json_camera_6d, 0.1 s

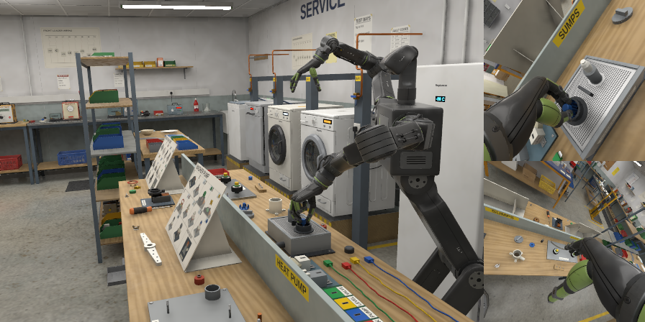R 290 -325 1877, 3 98 20, -99 1 13, 96, tips 15 -12 123, 21 106 124, 4 106 125, -13 107 122, -28 104 102. L 214 204 1451, 2 99 15, 99 0 -13, 10, tips 16 -32 124, 24 -56 125, 6 -58 125, -10 -43 56, -22 -42 51. Base. Camera 600, -3 -98 -20
{"right": {"position": [0.290, -0.325, 1.877], "rotation": [-0.122, 0.199, -0.972, -0.992, 0.009, 0.126], "gripper": 0.096, "thumb": [0.015, -0.012, 0.123], "index": [0.021, 0.106, 0.124], "middle": [0.004, 0.106, 0.125], "ring": [-0.013, 0.107, 0.122], "little": [-0.028, 0.104, 0.102]}, "left": {"position": [0.214, 0.204, 1.451], "rotation": [0.133, -0.156, 0.979, 0.991, -0.001, -0.135], "gripper": 0.010, "thumb": [0.016, -0.032, 0.124], "index": [0.024, -0.056, 0.125], "middle": [0.006, -0.058, 0.125], "ring": [-0.010, -0.043, 0.056], "little": [-0.022, -0.042, 0.051]}, "base": [0.000, 0.000, 0.000]}

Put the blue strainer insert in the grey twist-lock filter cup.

{"right": {"position": [0.290, -0.324, 1.877], "rotation": [-0.122, 0.200, -0.972, -0.992, 0.009, 0.126], "gripper": 0.096, "thumb": [0.015, -0.012, 0.123], "index": [0.021, 0.106, 0.124], "middle": [0.004, 0.106, 0.125], "ring": [-0.013, 0.107, 0.122], "little": [-0.028, 0.104, 0.102]}, "left": {"position": [0.216, 0.206, 1.451], "rotation": [0.133, -0.156, 0.979, 0.991, -0.004, -0.135], "gripper": 0.000, "thumb": [0.016, -0.037, 0.123], "index": [0.023, -0.054, 0.125], "middle": [0.006, -0.054, 0.124], "ring": [-0.010, -0.043, 0.056], "little": [-0.021, -0.041, 0.052]}, "base": [0.000, 0.000, 0.000]}
